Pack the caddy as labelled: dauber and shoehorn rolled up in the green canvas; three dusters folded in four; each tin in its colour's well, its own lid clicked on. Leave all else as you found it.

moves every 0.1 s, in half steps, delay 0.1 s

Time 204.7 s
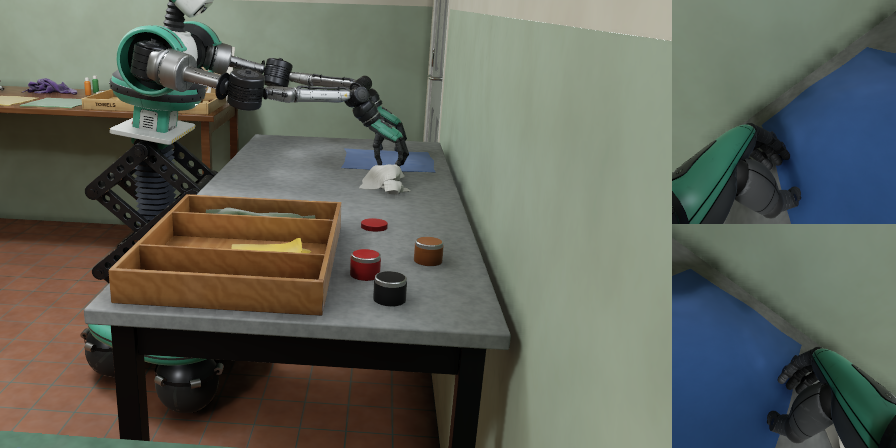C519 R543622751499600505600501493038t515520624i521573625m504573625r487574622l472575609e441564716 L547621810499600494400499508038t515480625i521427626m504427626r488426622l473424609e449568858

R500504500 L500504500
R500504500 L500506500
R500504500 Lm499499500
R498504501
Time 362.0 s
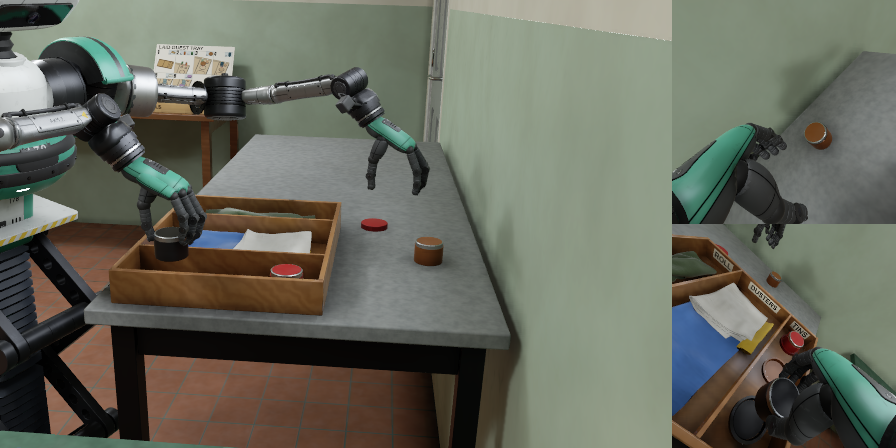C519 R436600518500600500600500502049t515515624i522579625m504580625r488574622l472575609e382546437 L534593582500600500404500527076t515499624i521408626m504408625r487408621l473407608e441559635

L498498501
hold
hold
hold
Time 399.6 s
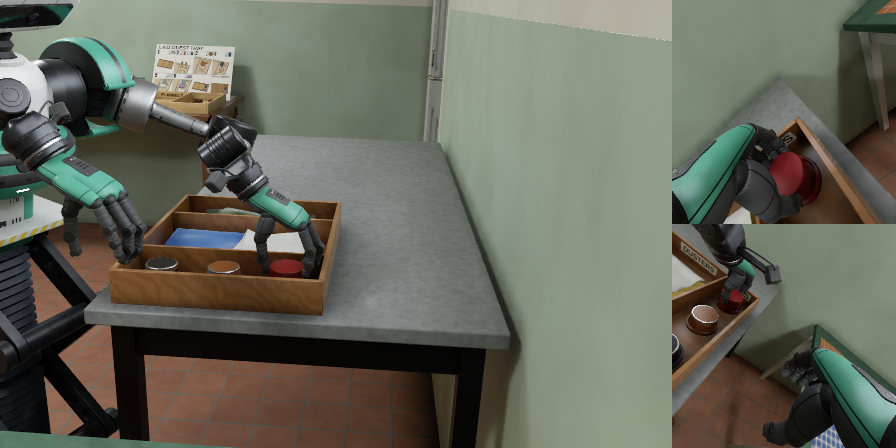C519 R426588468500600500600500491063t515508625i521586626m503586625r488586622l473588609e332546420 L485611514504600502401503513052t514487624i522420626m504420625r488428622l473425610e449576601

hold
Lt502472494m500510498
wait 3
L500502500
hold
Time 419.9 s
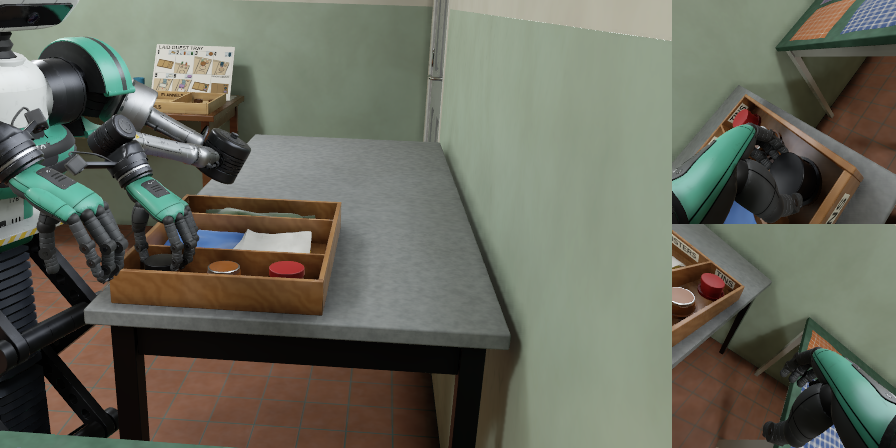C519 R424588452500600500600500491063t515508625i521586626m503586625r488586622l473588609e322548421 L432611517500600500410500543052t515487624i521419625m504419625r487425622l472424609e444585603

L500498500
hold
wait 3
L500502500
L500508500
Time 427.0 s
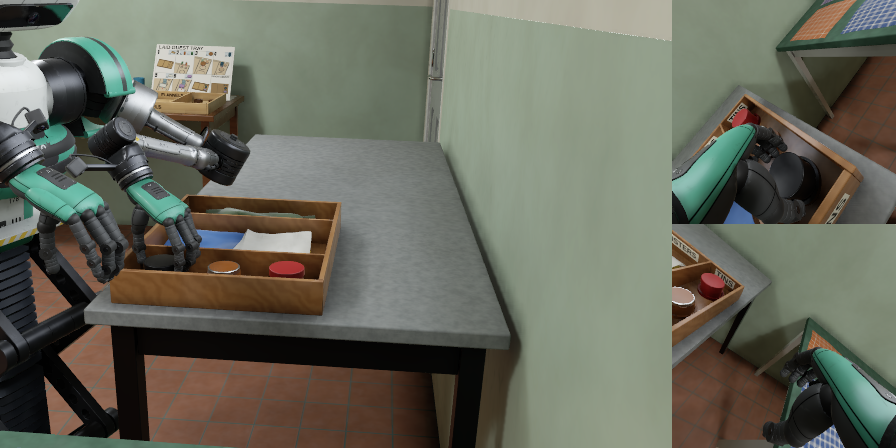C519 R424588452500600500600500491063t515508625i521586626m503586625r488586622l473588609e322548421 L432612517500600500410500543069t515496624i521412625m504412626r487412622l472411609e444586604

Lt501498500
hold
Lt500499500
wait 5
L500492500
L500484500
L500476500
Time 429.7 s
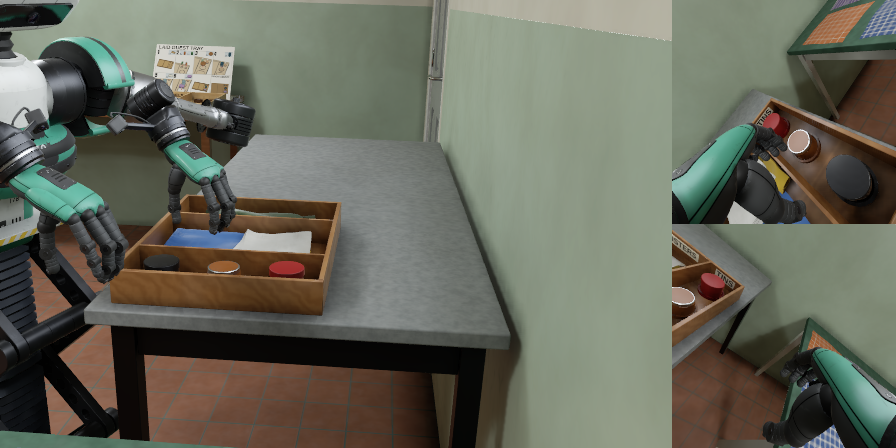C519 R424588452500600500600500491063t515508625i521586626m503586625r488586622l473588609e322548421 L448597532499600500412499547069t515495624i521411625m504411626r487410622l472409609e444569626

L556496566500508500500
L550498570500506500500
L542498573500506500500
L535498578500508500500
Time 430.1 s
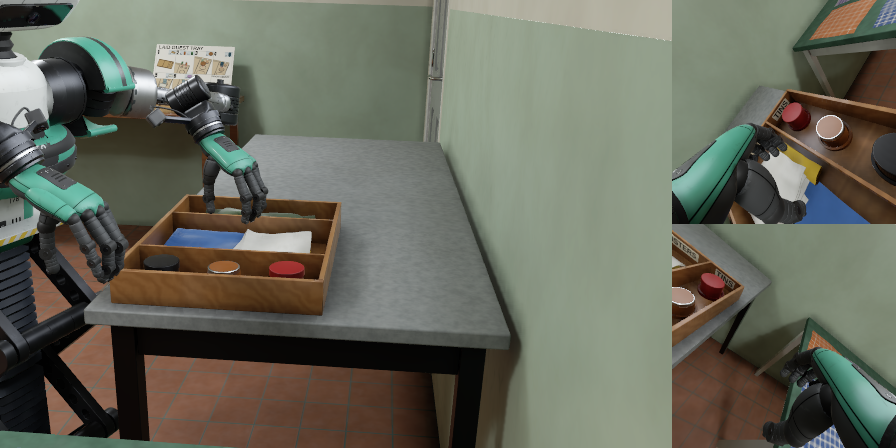C519 R424588452500600500600500491063t515508625i521586626m503586625r488586622l473588609e322548421 L459596547499600500415499552069t515495624i521411625m504411626r487410622l472409609e432560645

L529500580500510500500
L526500582499510498500
L526500582500508500500
L524500583500508500500
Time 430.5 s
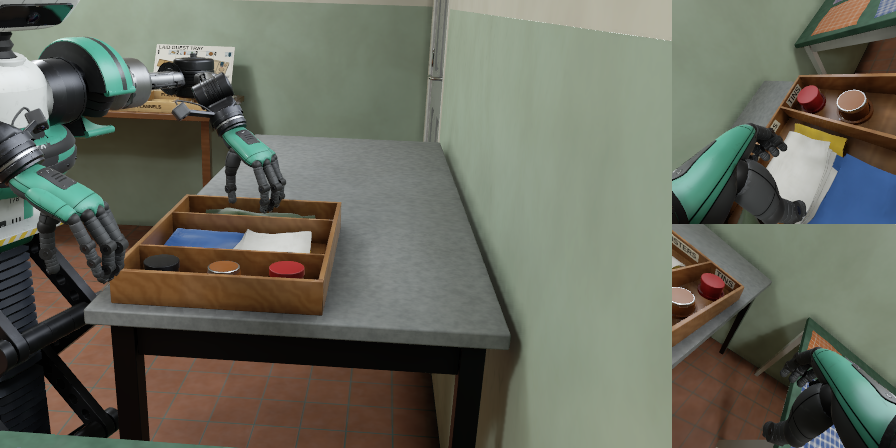C519 R424588452500600500600500491063t515508625i521586626m503586625r488586622l473588609e322548421 L466597564499600500418499558069t515495624i521411625m504411626r487410622l472409609e415547659

L522500583500508500500
L518500585500508500500
L516500584500508500500
L508500585500506500500
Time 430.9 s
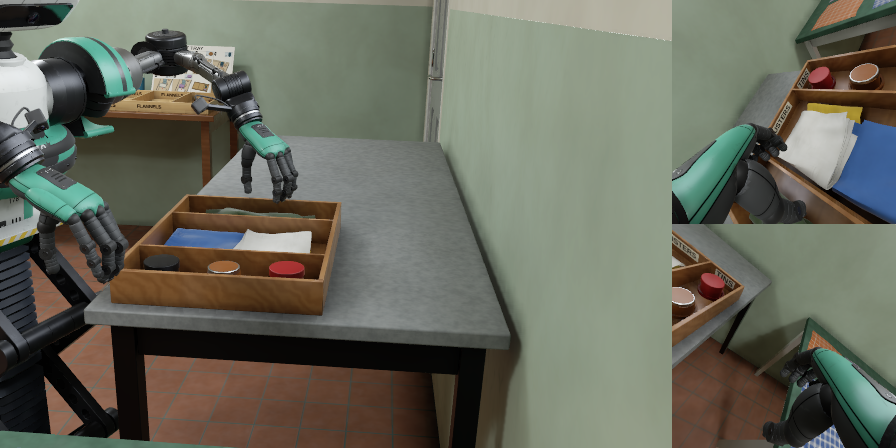C519 R424588452500600500600500491063t515508625i521586626m503586625r488586622l473588609e322548421 L470597582499600500422500563069t515495624i521411625m504411626r487410622l472409609e399535663

L501502585502504499500
L491502585
L480502583
L469504581
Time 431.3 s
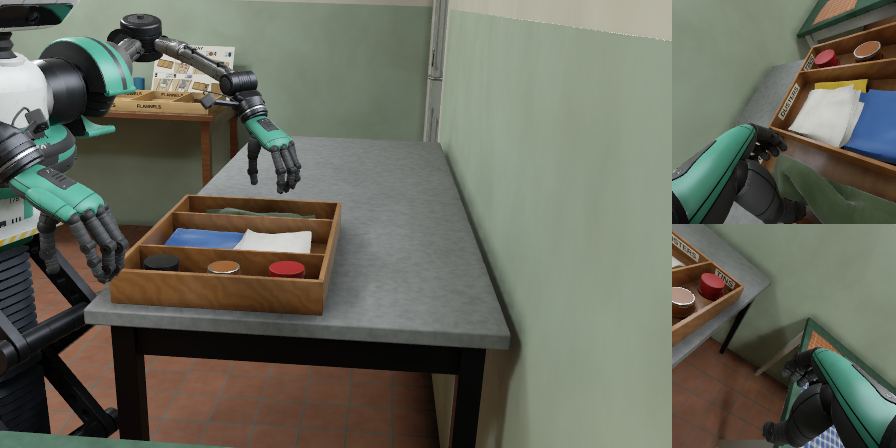C519 R424588452500600500600500491063t515508625i521586626m503586625r488586622l473588609e322548421 L468597600500600500423500564069t515495624i521411625m504411626r487410622l472409609e383528664

L464504577
L460506575
L457508574
L452510571
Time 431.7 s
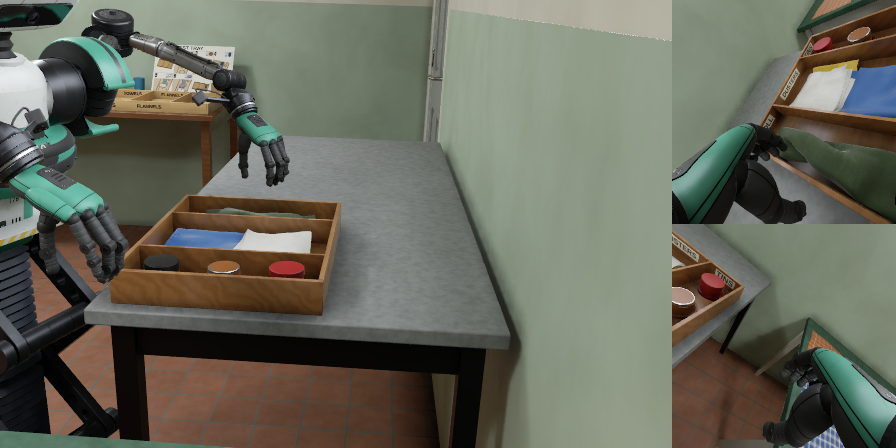C519 R424588452500600500600500491063t515508625i521586626m503586625r488586622l473588609e322548421 L460599617500600500423500564069t515495624i521411625m504411626r487410622l472409609e367528662

L449514566
L448530554
L450544540
L462548522
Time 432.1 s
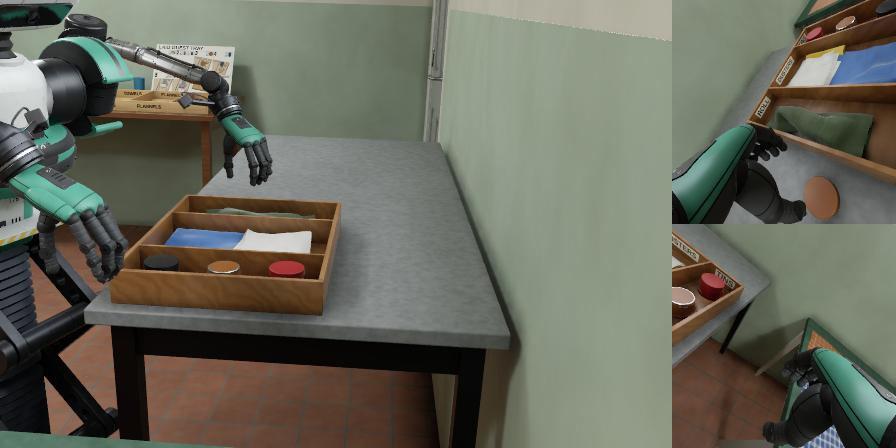C519 R424588452500600500600500491063t515508625i521586626m503586625r488586622l473588609e322548421 L448605628500600500424500564069t515495624i521411625m504411626r487410622l472409609e353531659

L478540511
L491522504
hold
hold
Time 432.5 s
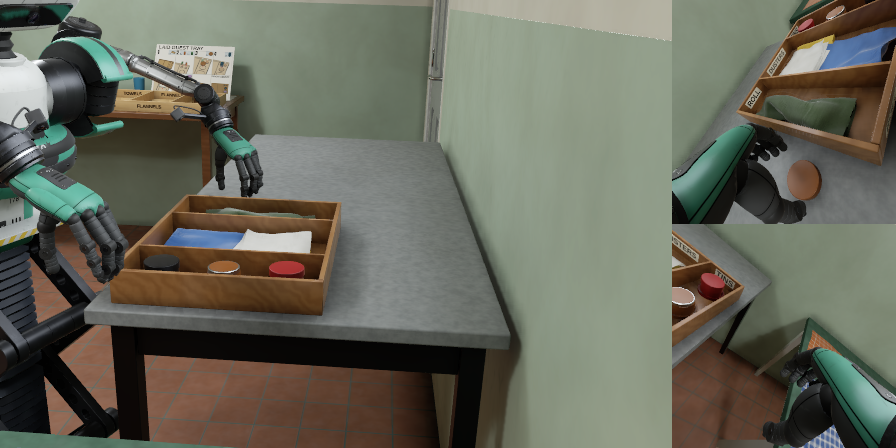C519 R424588452500600500600500491063t515508625i521586626m503586625r488586622l473588609e322548421 L445610630500600500424499565069t515495624i521411625m504411626r487410622l472409609e351532658

hold
L499506498
L500514497
L500520497499500498500
L500524500
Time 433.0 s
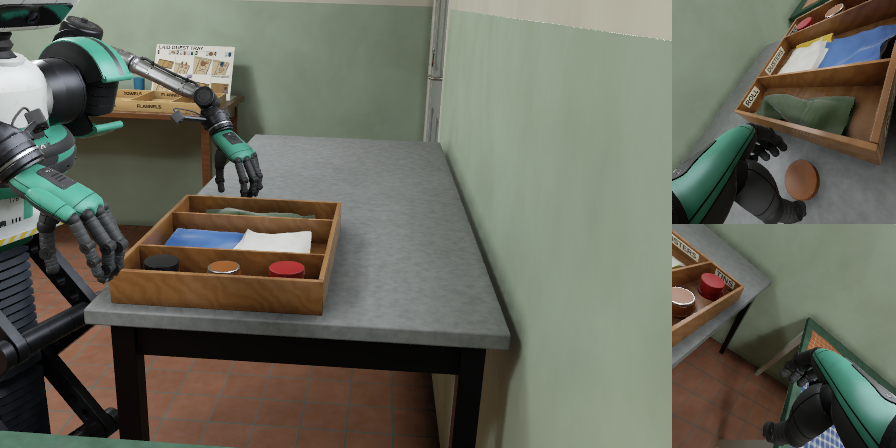C519 R424588452500600500600500491063t515508625i521586626m503586625r488586622l473588609e322548421 L445613629500600500424500565069t515495624i521411625m504411626r487410622l472409609e352532659

L498528501
L500528500
L500522500
L500516500
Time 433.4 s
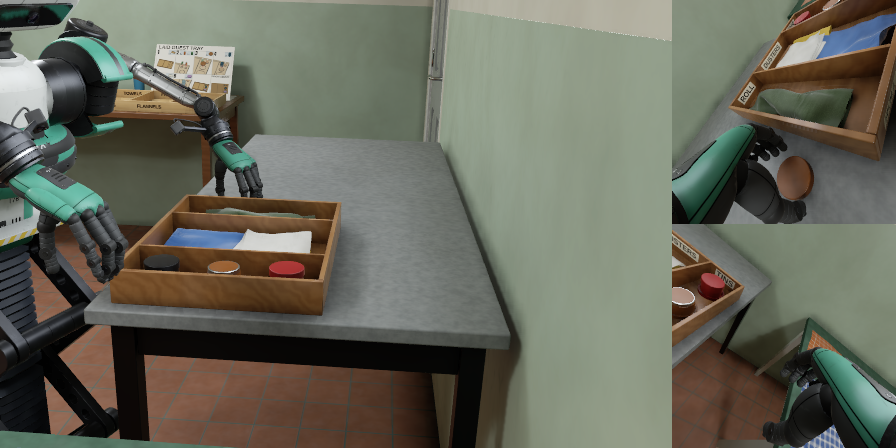C519 R424588452500600500600500491063t515508625i521586626m503586625r488586622l473588609e322548421 L445619629500600500424500565069t515495624i521411625m504411626r487410622l472409609e354533660

hold
hold
hold
L500500500
L500504500
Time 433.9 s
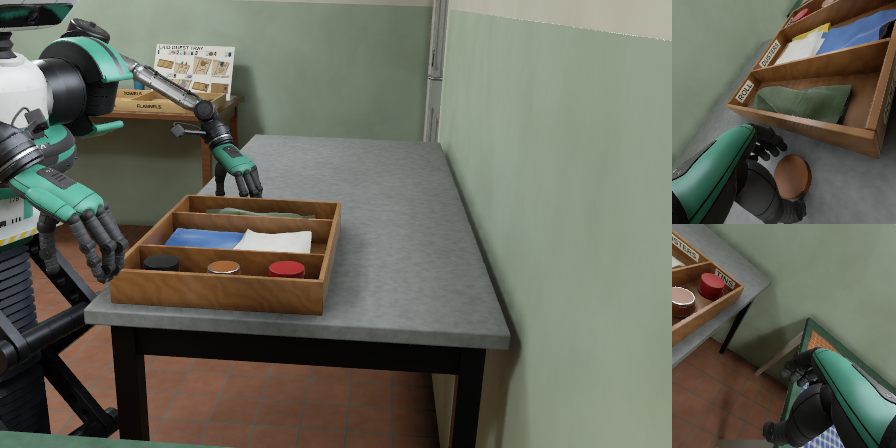C519 R424588452500600500600500491063t515508625i521586626m503586625r488586622l473588609e322548421 L445620629500600500424500565069t515495624i521411625m504411626r487410622l472409609e355534660

L500506500
L500506500
L500504500
L500504500
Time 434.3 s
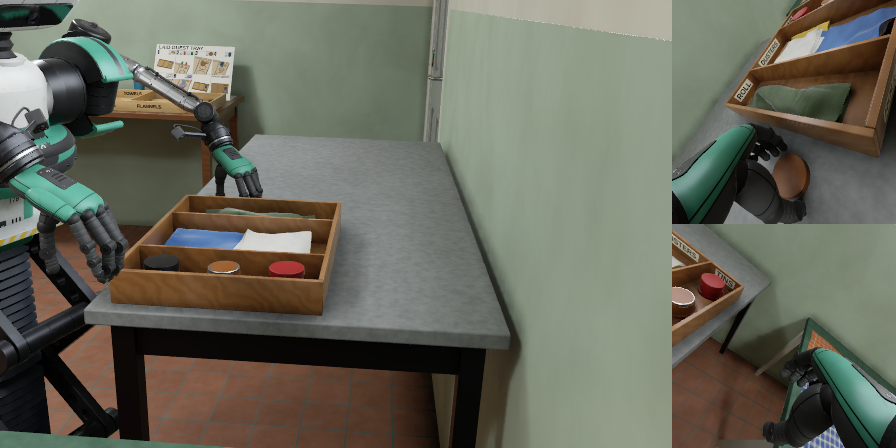C519 R424588452500600500600500491063t515508625i521586626m503586625r488586622l473588609e322548421 L445621629500600500424500565069t515495624i521411625m504411626r487410622l472409609e355534661

L500506500
L500506500
L500506500
L498506501
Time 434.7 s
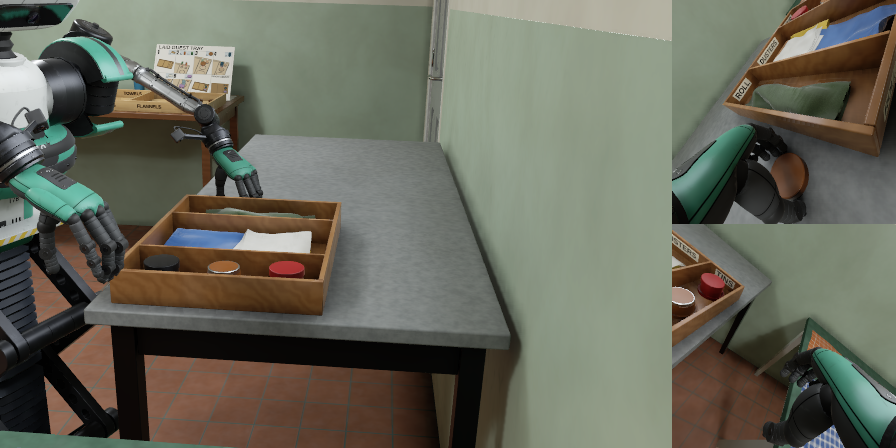C519 R424588452500600500600500491063t515508625i521586626m503586625r488586622l473588609e322548421 L445622629500600500424500565069t515495624i521411625m504411625r487410622l472409609e356534661

L500500500
hold
L500500500
hold
Lm499499500
hold
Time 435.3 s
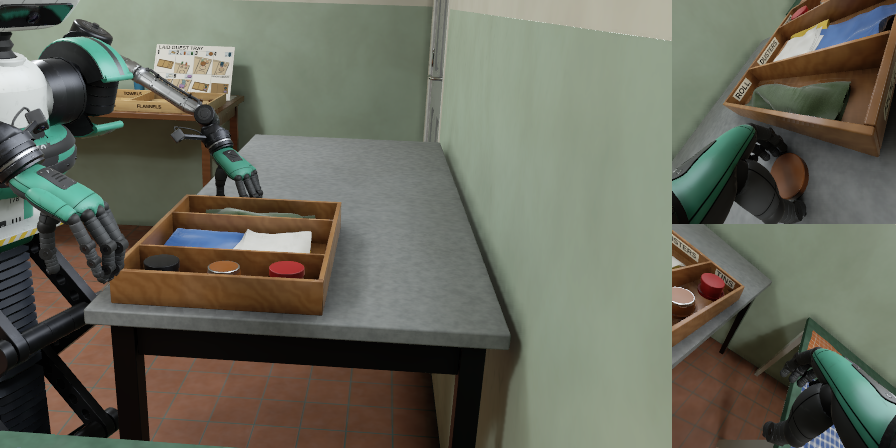C519 R424588452500600500600500491063t515508625i521586626m503586625r488586622l473588609e322548421 L445622629500600500424500565070t515496624i521411625m504410625r487410622l472409609e356534661

Lt500496500i500503500m500503500r500503500l500503501
Lt500490500i500509500m500509500r500509500l500509501
Lt500487500i500512500m500512500r500512500l500512500
Lt500495500i500506500m500508500r500507500l500506499
Lt501488499i499505499m500501499r500503500l500501499
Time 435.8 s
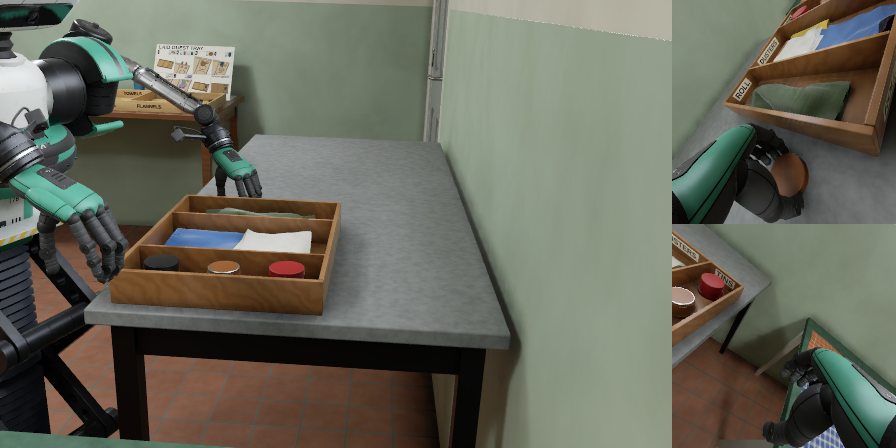C519 R424588452500600500600500491063t515508625i521586626m503586625r488586622l473588609e322548421 L445622629500600500424500565055t515489624i522419626m504419626r487421622l473420609e356534661

Lt502475496i499511499m500503499
Lt502466493i499515498m501506499
Lt502469493i499517498m501508499
Lt502468492i499521496m501512497r500504500l500503500
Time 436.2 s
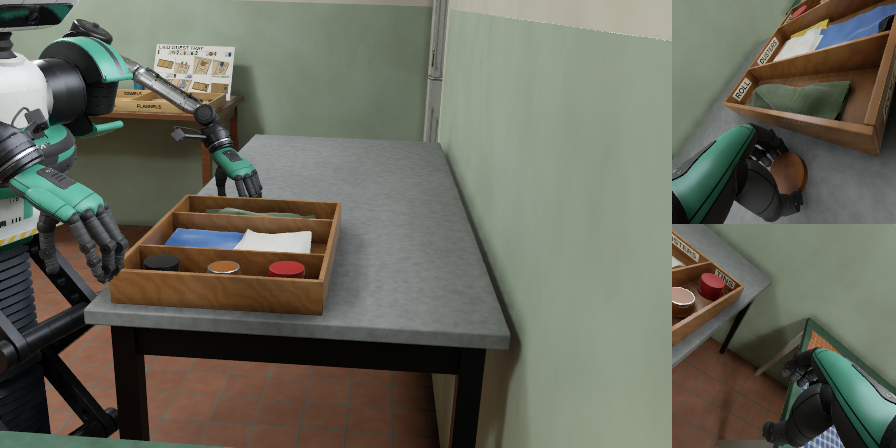C519 R424588452500600500600500491063t515508625i521586626m503586625r488586622l473588609e322548421 L445622629500600500424500565052t515485624i521418625m504417625r487421622l473419609e356534661

hold
hold
Li499521497m501512498
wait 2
L500486503
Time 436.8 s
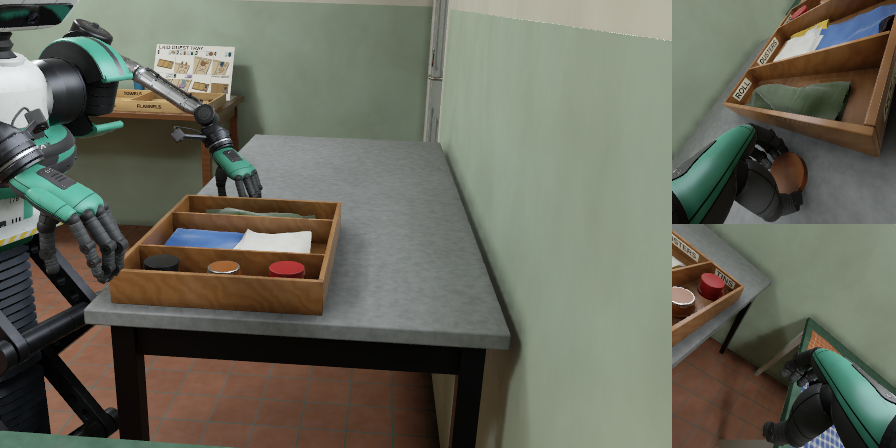C519 R424588452500600500600500491063t515508625i521586626m503586625r488586622l473588609e322548421 L445622629500600500424500565052t515485624i521418625m504417625r487425622l473422609e356534661

L502468503
L508450501
L513438498
L522434497
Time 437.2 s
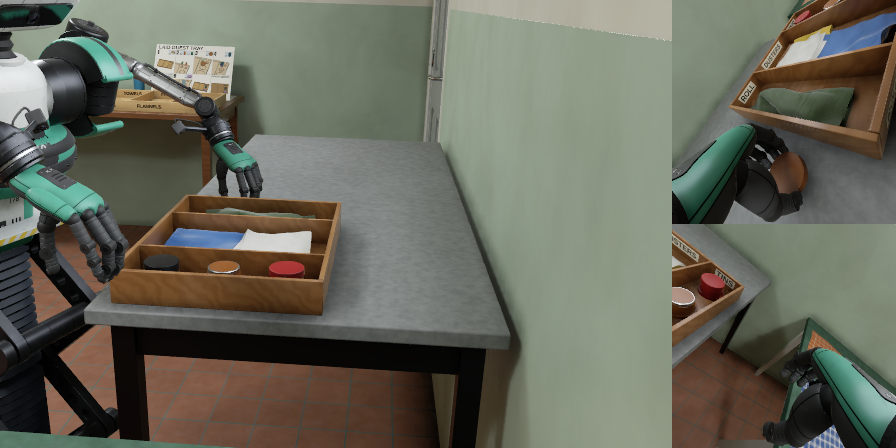C519 R424588452500600500600500491063t515508625i521586626m503586625r488586622l473588609e322548421 L447613630500600500424500565052t515485624i521418625m504417625r487425622l473422609e353532659

L531438492
L542450483
L546462472
L544474459
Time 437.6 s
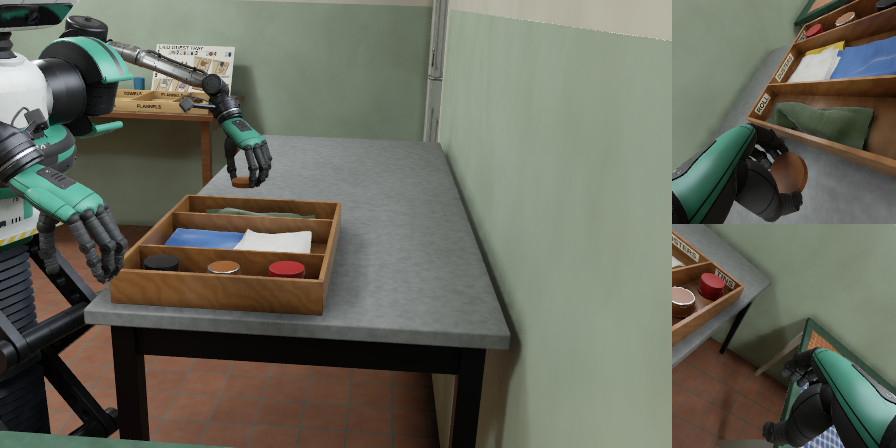C519 R424588452500600500600500491063t515508625i521586626m503586625r488586622l473588609e322548421 L454602627500600500424500565052t515485624i521418625m504417625r487425622l473422609e359530661

L538482446
L533486440
L531488436
L528490436
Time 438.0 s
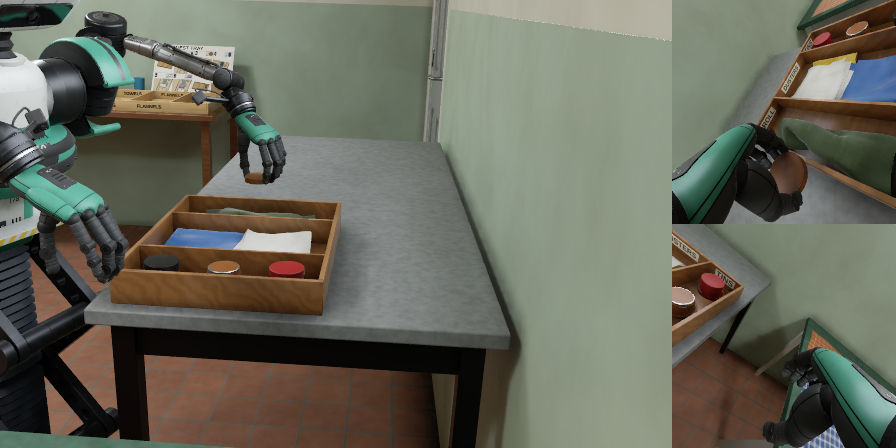C519 R424588452500600500600500491063t515508625i521586626m503586625r488586622l473588609e322548421 L462598616500600500423500564052t515485624i521418625m504417625r487425622l473422609e371528663

L527492434
L524492434
L521494433
L518496431e558516503
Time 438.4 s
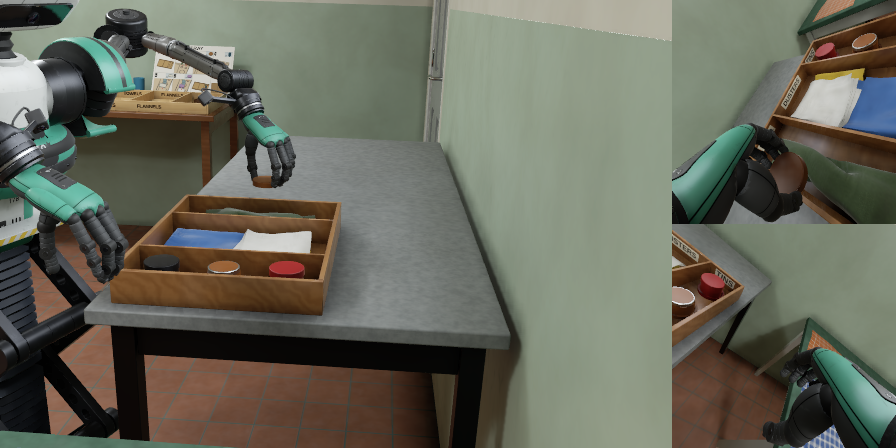C519 R424588452500600500600500491063t515508625i521586626m503586625r488586622l473588609e322548421 L468597602500600500423500564052t515485624i521418625m504417625r487425622l473422609e384527663

L512498430500498500500
L510498431500496500500
L508500431498494501500
L506500429498492501500
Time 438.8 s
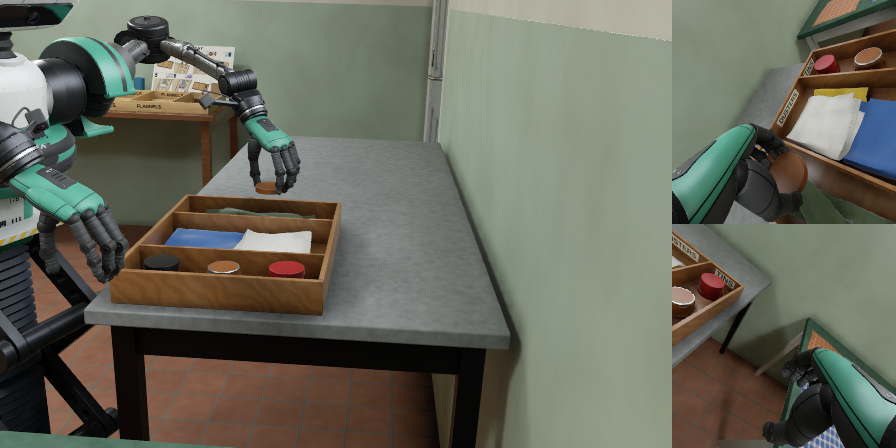C519 R424588452500600500600500491063t515508625i521586626m503586625r488586622l473588609e322547421 L470596587500600500422500563052t515485624i521418625m504417625r487425622l473422609e397532663

L505500431500492500500
L505500431499494498500
L504500429499494498500
L502500430500492500500
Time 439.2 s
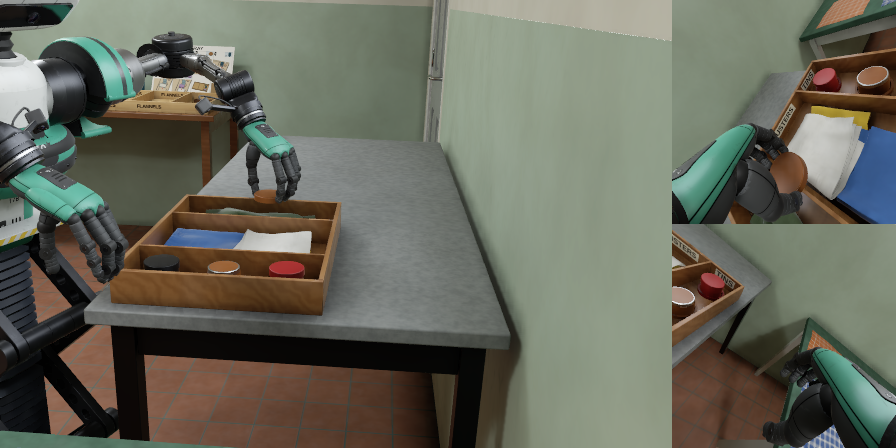C519 R424588452500600500600500491063t515508625i521586626m503586625r488586622l473588609e322548421 L472597571500600500419500559052t515485624i521418625m504417625r487425622l473422609e412544660

L499500430500492500500
L499502430500494500500
L496502429500494500500
L495502430500494500500e562554439
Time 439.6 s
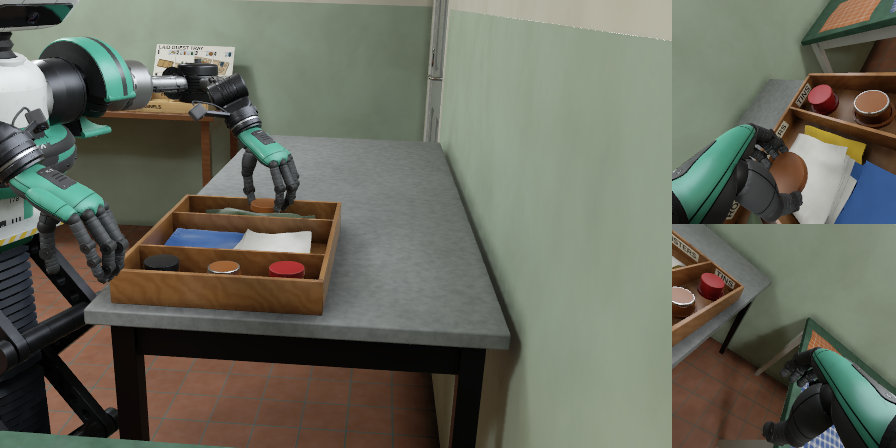C519 R424588452500600500600500491063t515508625i521586626m503586625r488586622l473588609e322548421 L472597556499600500416500554052t515485624i521418625m504417625r487425622l473422609e427559650

L493502431500492500500
L490502431500492497500
L489504429499494498500
L488506430500494500500
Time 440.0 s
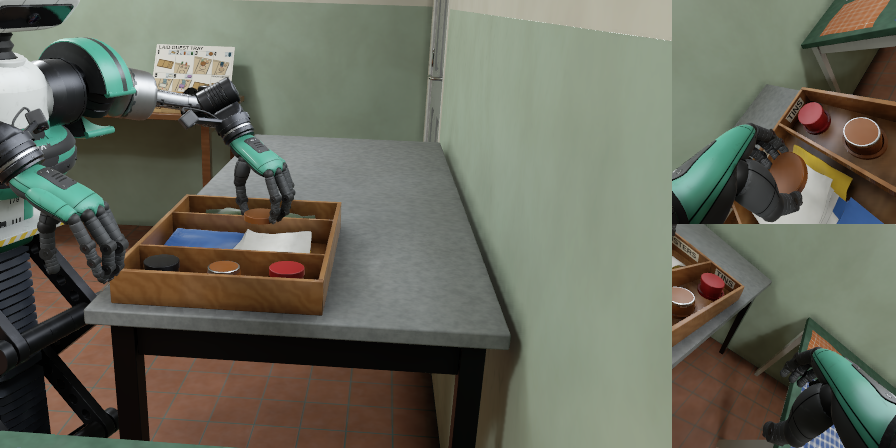C519 R424588452500600500600500491063t515508625i521586626m503586625r488586622l473588609e322548421 L470597541500600500413500549052t515485624i521418625m504417625r487425622l473422609e438568635

L486508432500492500500
L484508433500492500500
L481508435500494500500
L484506446500494500500
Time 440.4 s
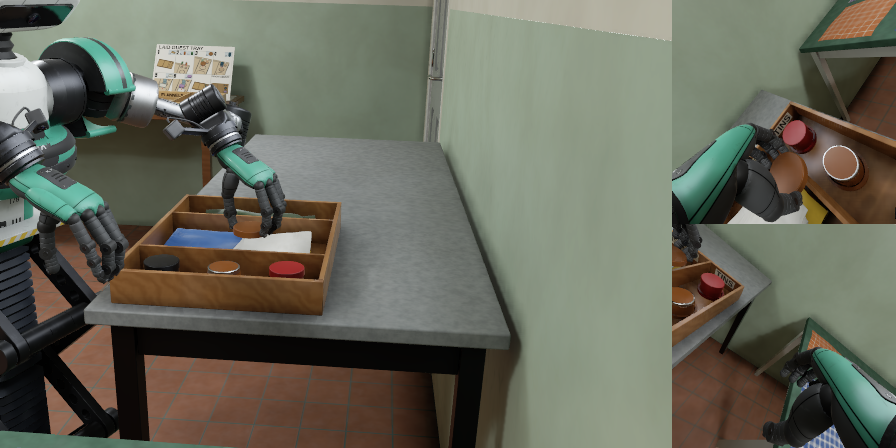C519 R424588452500600500600500491063t515508625i521586626m503586625r488586622l473588609e322548421 L467599526500600500411500545052t515485624i521418625m504417625r487425622l473422609e445575619

L488504462
L492504481
hold
hold
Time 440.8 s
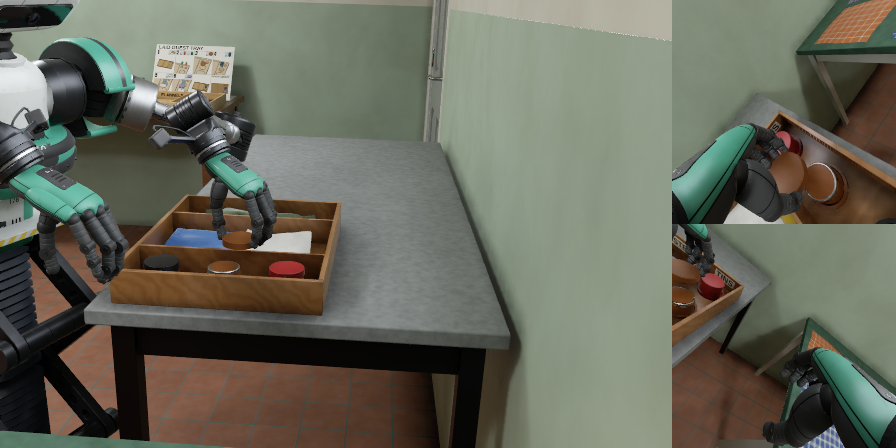C519 R424588452500600500600500491063t515508625i521586626m503586625r488586622l473588609e322548421 L464600519500600500410500543052t515485624i521418625m504417625r487425622l473422609e447576613

L501498502
hold
hold
hold
hold
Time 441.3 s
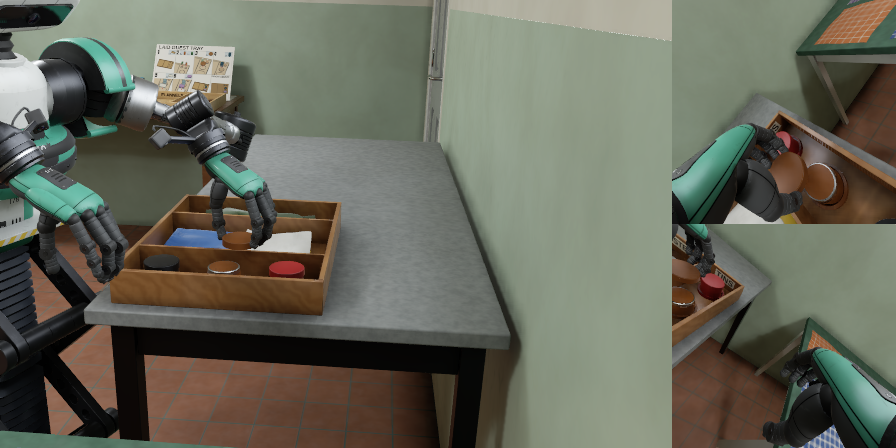C519 R424588452500600500600500491063t515508625i521586626m503586625r488586622l473588609e322548421 L464600519500600500410500543052t515485624i521418625m504417625r487425622l473422609e447576613

hold
L499502498
L494504495
L487506492500498500500
L484510492
L483512490
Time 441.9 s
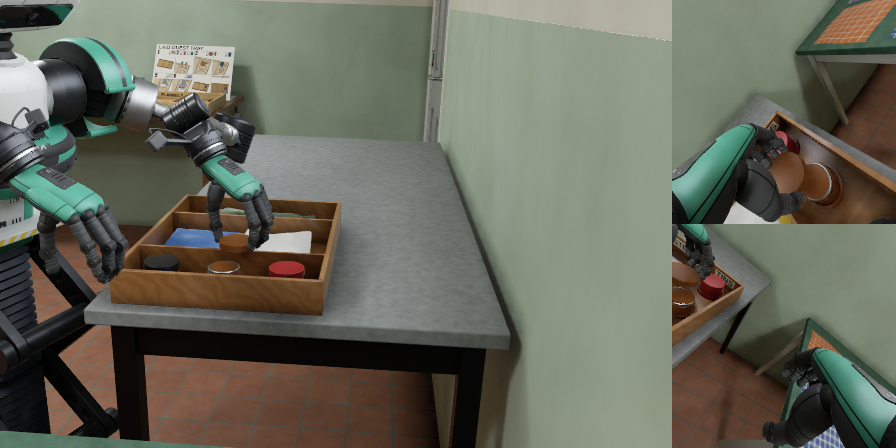C519 R424588452500600500600500491063t515508625i521586626m503586625r488586622l473588609e322548421 L462602518500600500409500542052t515485624i521418625m504417625r487425622l473422609e447577611

L485512489
L486514490
L488516494
L491518494e497502500
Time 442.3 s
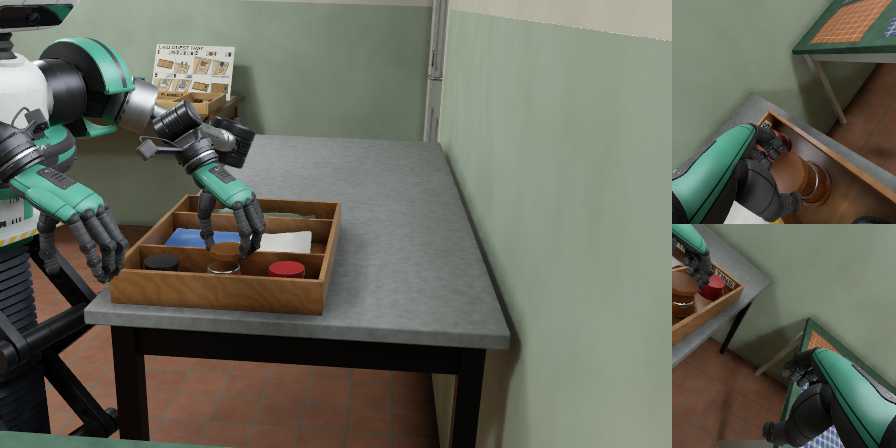C519 R424588452500600500600500491063t515508625i521586626m503586625r488586622l473588609e322548421 L459605516500600500409500542052t515485624i521418625m504417625r487425622l473422609e446579609

L492520496e498502501
L496516498
L499512498
L500506500
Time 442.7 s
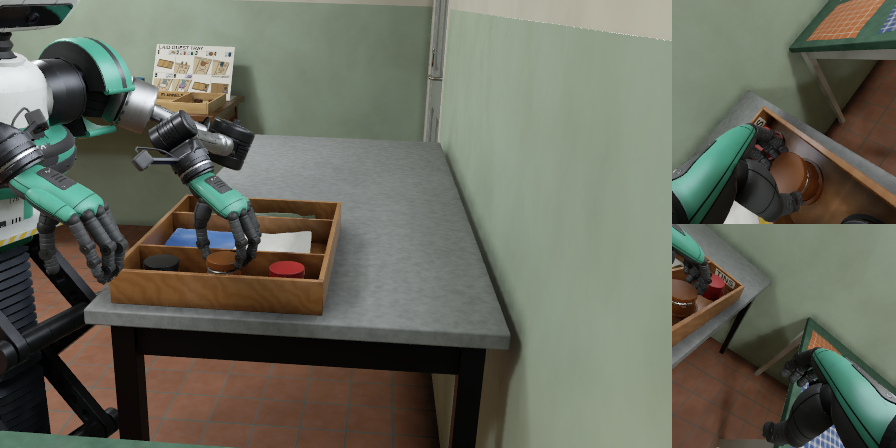C519 R424588452500600500600500491063t515508625i521586626m503586625r488586622l473588609e322548421 L458608515500600500409500542052t515485624i521418625m504417625r487425622l473422609e446580609

hold
hold
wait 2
L500500500498500501500
L498500501
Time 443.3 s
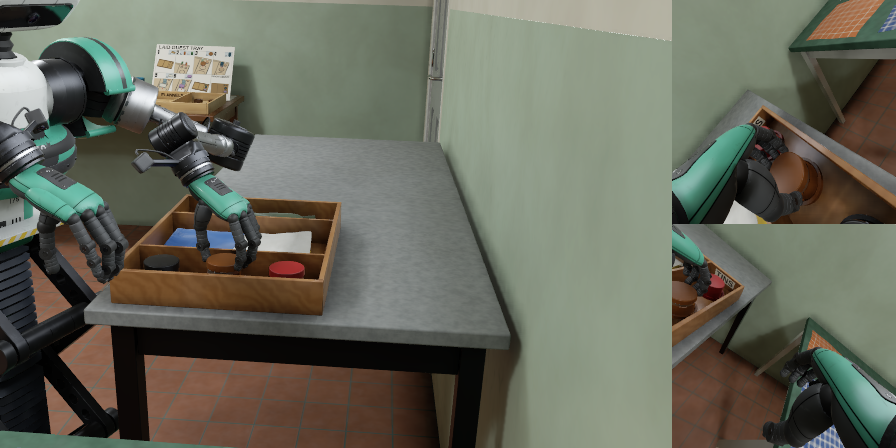C519 R424588452500600500600500491063t515508625i521586626m503586625r488586622l473588609e322548421 L458609515500600500409500542052t515485624i521418625m504417625r487425622l473422609e446580610

L498502501
hold
L500504500
hold
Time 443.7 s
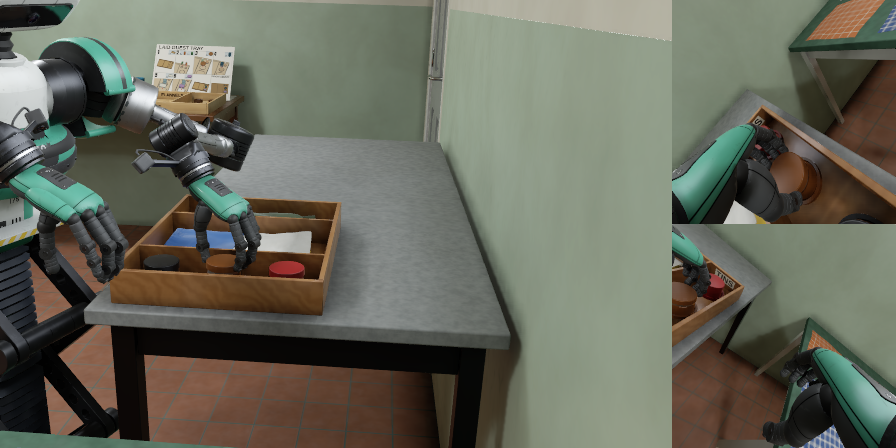C519 R424588452500600500600500491063t515508625i521586626m503586625r488586622l473588609e322548421 L458609515500600499409500542052t515485624i521418625m504417625r487425622l473422609e445580610

L500502500
L500502500
hold
L500502500
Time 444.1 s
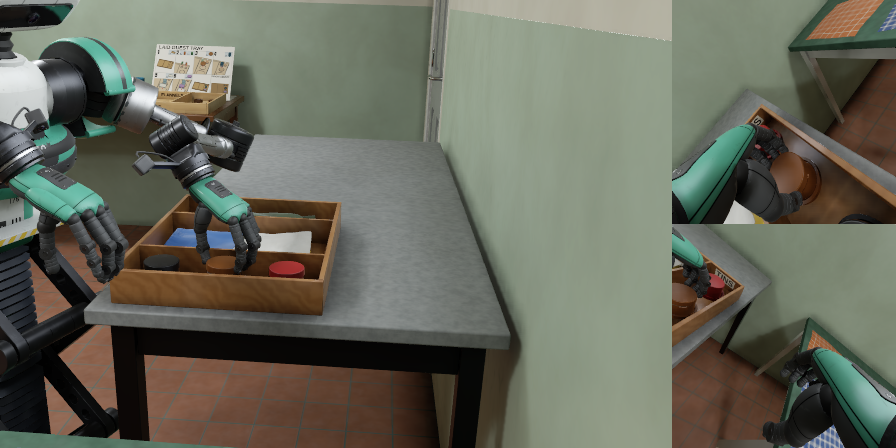C519 R424588452500600500600500491063t515508625i521586626m503586625r488586622l473588609e322548421 L458610515500600499409500542052t515485624i521418625m504417625r487425622l473422609e445581610

L500504500
hold
L500502500
L500502500
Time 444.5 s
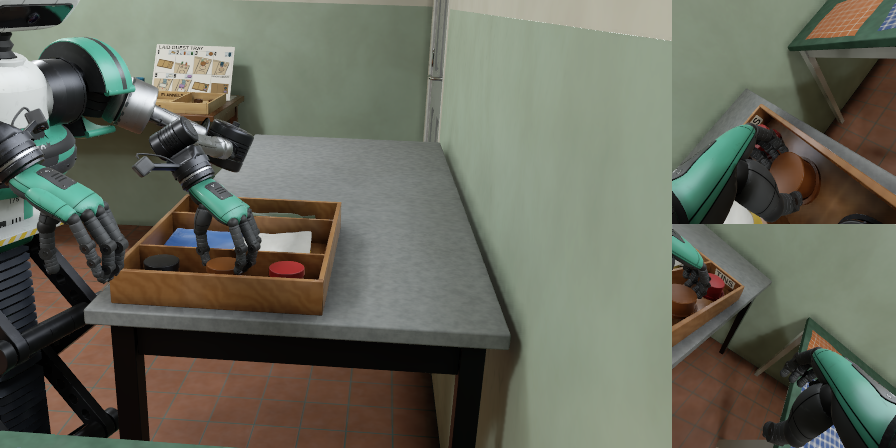C519 R424588452500600500600500491063t515508625i521586626m503586625r488586622l473588609e322548421 L458610515500600499409500542052t515485624i521418625m504417625r487425622l473422609e445581610

L500504500
L500504500
L500506500
L500500500
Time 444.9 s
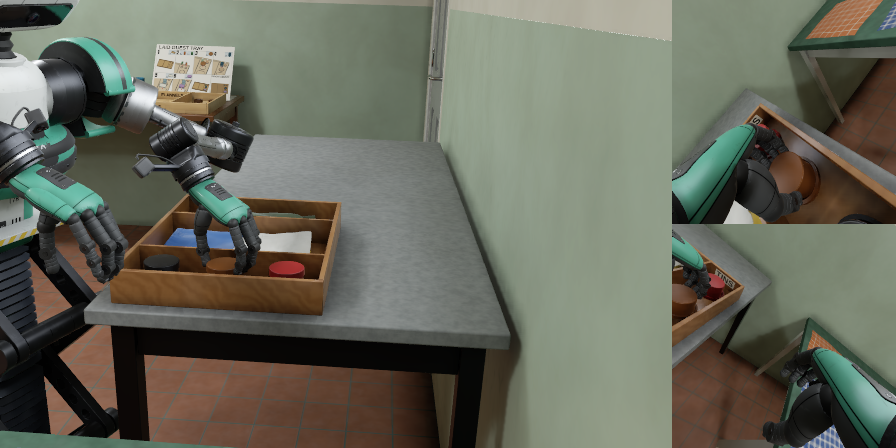C519 R424588452500600500600500491063t515508625i521586626m503586625r488586622l473588609e322548421 L458611515500600499409500542052t515485624i521418625m504417625r487425622l473422609e445581610

hold
L500498500
hold
hold
hold
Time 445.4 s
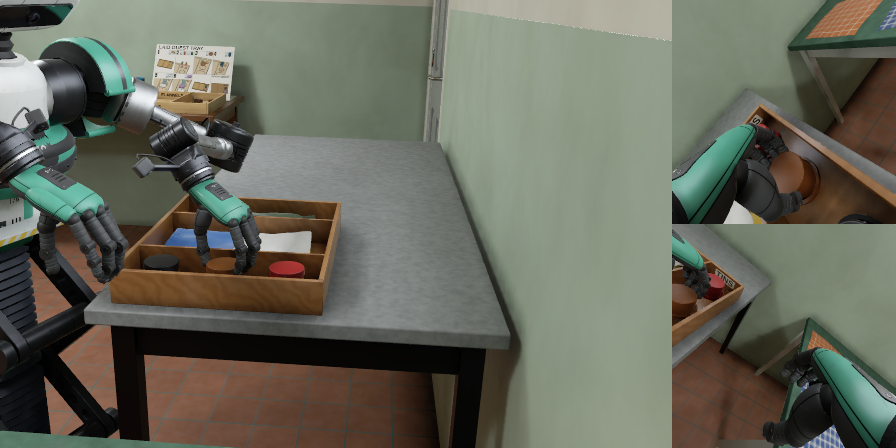C519 R424588452500600500600500491063t515508625i521586626m503586625r488586622l473588609e322548421 L458611515500600499409500542052t515485624i521418625m504418625r487425622l473422609e445581610

L500502500
L500508500
L500512500
L498516501
L498520501
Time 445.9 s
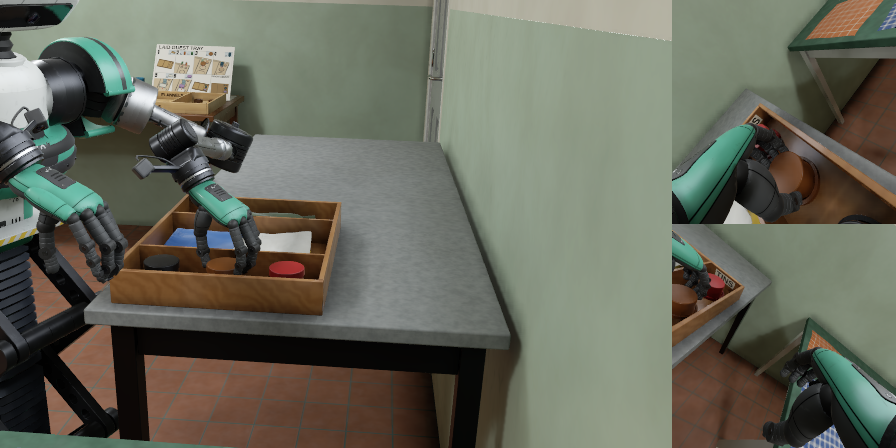C519 R424588452500600500600500491063t515508625i521586626m503586625r488586622l473588609e322548421 L458611515500600498409501542051t515484624i521419625m504418625r487425622l473422609e445581611

L501522502
L501522502r501505499
L500524503t503468492i499519497m500510498
Lr500503499
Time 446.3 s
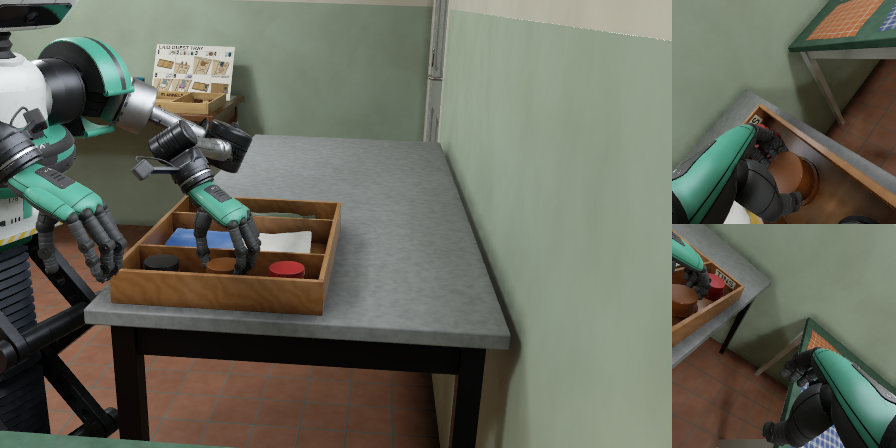C519 R424588452500600500600500491063t515508625i521586626m503586625r488586622l473588609e322548421 L458612515501600498409502542051t515485624i521419625m504418625r487426621l473422609e445582611

hold
L500524503
hold
hold
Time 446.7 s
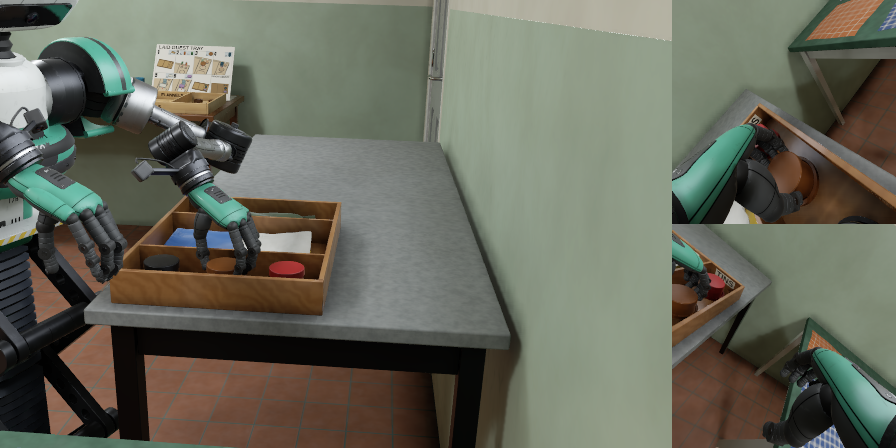C519 R424588452500600500600500491063t515508625i521586626m503586625r488586622l473588609e322548421 L458612515501600498409502542051t516485624i521420625m503419624r487426621l473422609e445582611

L500524503
hold
L500524503
hold
hold
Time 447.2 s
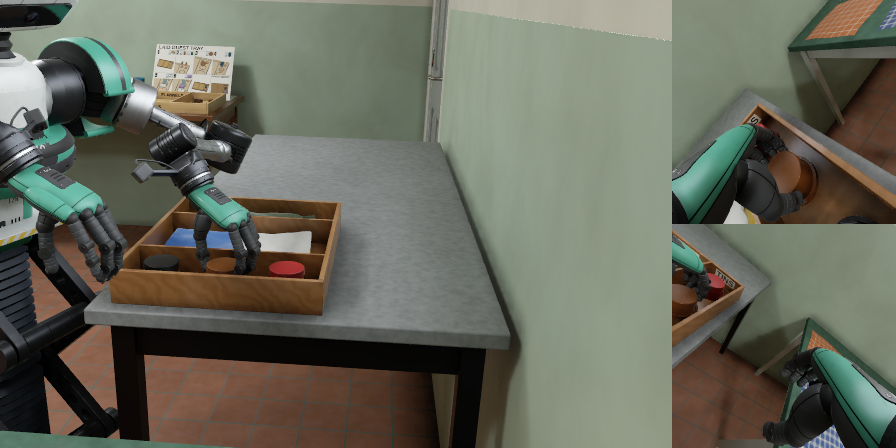C519 R424588452500600500600500491063t515508625i521586626m503586625r488586622l473588609e322548421 L458613515501600498409502542050t516485624i521420625m503418624r487426621l473422609e444582611

hold
L501520502t501471492m501509499r501502500
L501520502501500502500t501473493i499516497
Li499515498m501508500r501501500
